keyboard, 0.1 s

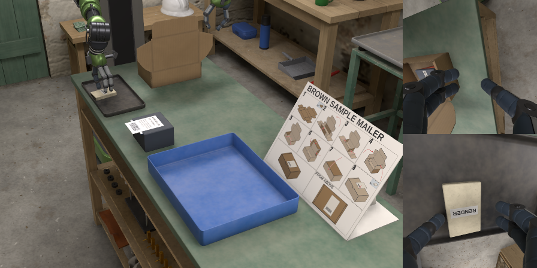R -395 984 1884, 13 96 -24, 57 -27 -77, 71, tips 0 -45 146, 12 43 147, -12 43 147. L 54 864 2238, -27 94 -22, 94 30 14, 30, tips 0 24 146, 12 -23 146, -12 -23 147. Base. Camera 1878, 0 54 84, 100 0 0

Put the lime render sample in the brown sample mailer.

R> f5 i2 j1 L> x1
